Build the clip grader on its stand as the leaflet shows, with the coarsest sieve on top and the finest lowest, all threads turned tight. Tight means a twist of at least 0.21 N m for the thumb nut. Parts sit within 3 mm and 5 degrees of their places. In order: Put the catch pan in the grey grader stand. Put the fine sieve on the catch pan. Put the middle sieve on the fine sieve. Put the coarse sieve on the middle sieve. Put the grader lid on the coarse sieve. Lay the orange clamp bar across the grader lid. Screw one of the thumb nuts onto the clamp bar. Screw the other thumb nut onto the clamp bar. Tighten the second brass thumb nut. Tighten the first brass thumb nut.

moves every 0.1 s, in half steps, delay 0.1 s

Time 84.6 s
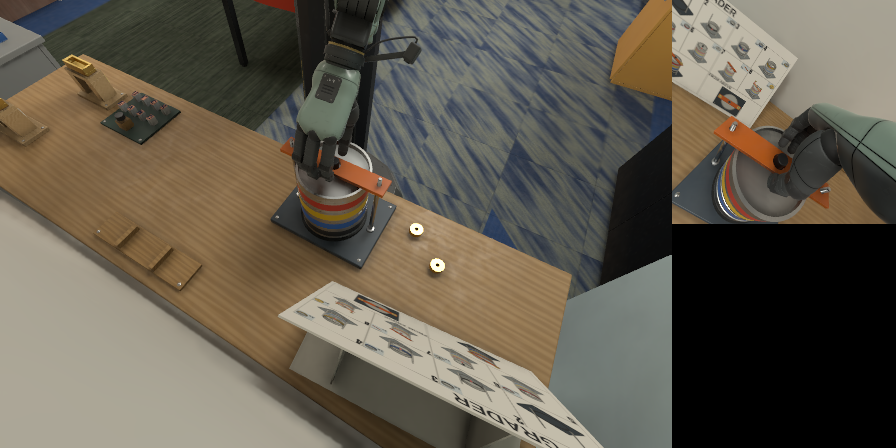C560 R501613351501600499451499413055t519519649i527593650m505592650r484593645e516600453

R550476470502494500500
R572486457502492500500
R584494450502490500500
R584500446500488498500
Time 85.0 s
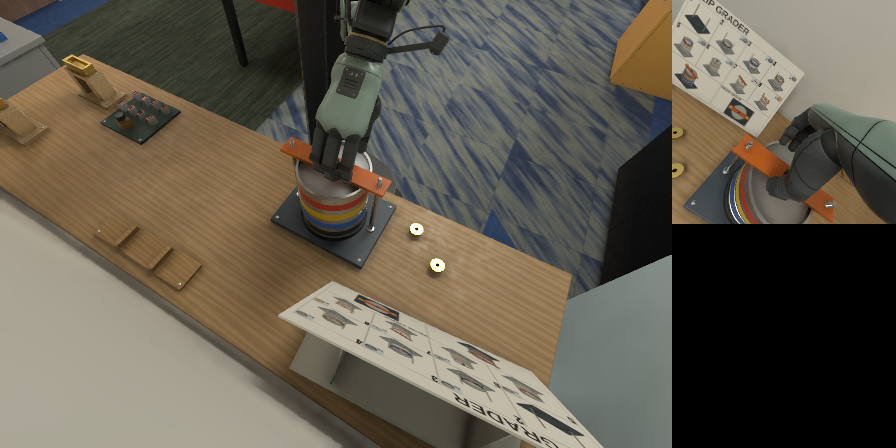C560 R511609345500600499455499411058t519517649i527594650m505594650r484595645e517599446

R580510447500486498500
R575522450500486500500
R566546464498488500500
R555568482499488498500
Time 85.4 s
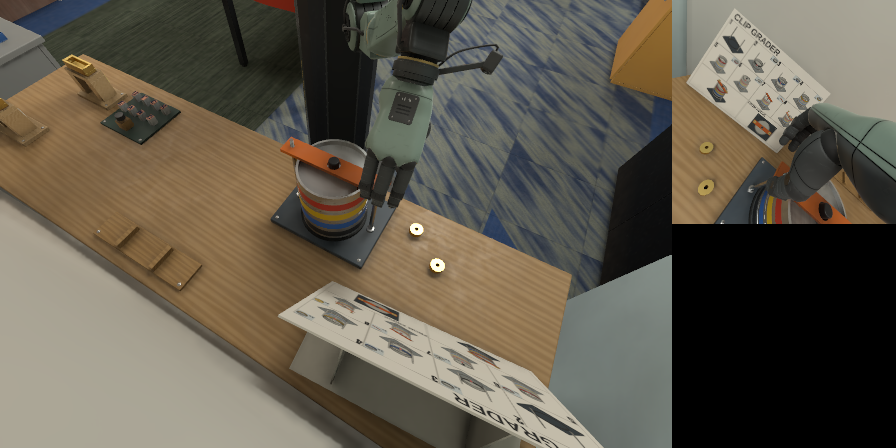C560 R530611333499600500464500407058t519517649i527594650m505594650r484595645e521597435

R550582505499490498500
R545586521498494500500
R543588528498496500500
R540586530499496498500
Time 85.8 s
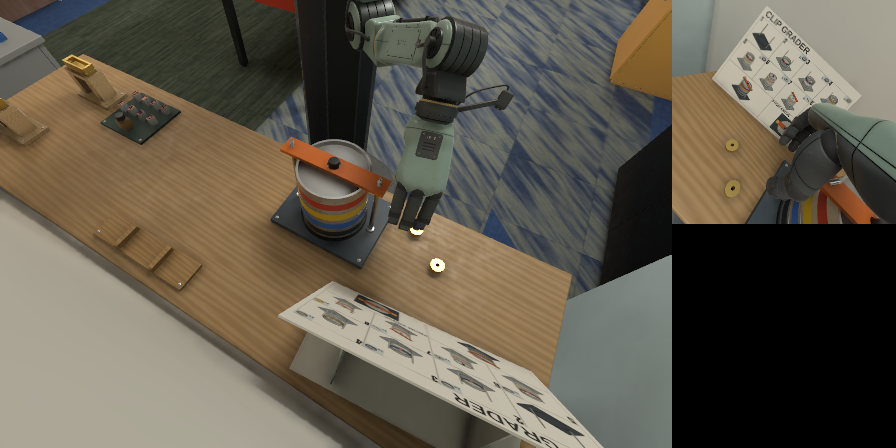C560 R542628333499600500471500404058t519517649i527594650m505594650r484595645e521598440

R535582527499496498500
R528572521
R517554514
R507532506
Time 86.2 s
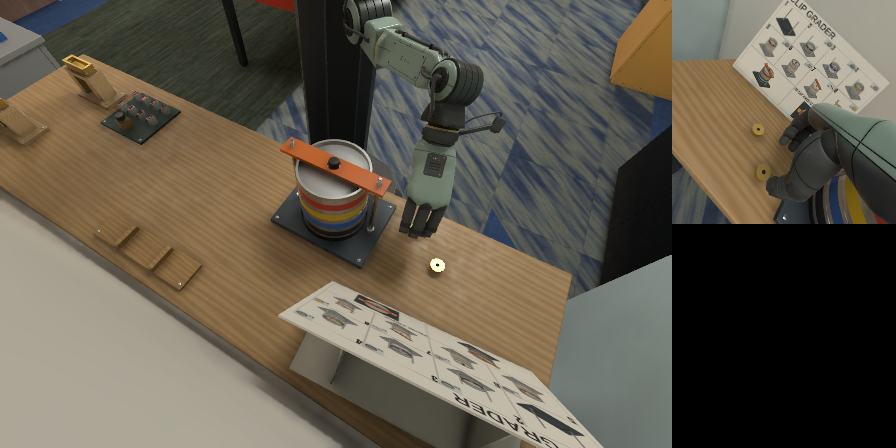C560 R550647339500600500473500404058t519517649i527594650m505594650r484595645e520599448

R501516502
hold
hold
hold
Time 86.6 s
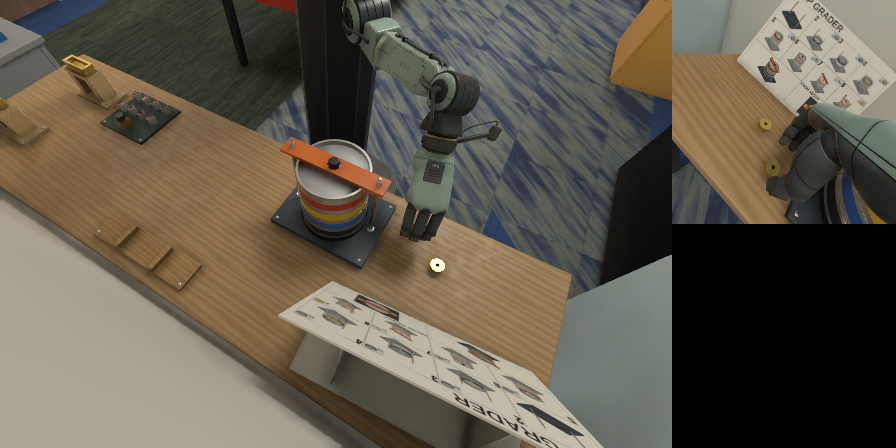C560 R551650339500600499473500404058t519517649i527594650m505594650r484595645e520599448

R500508500t500505500i500496500m501496500r500496500
R500520500t500506500i500494500m501495500r500495500
R500534500t500506500i500494500m500495500r500495500
R500542502t500504500i500494500m500495500r500495500
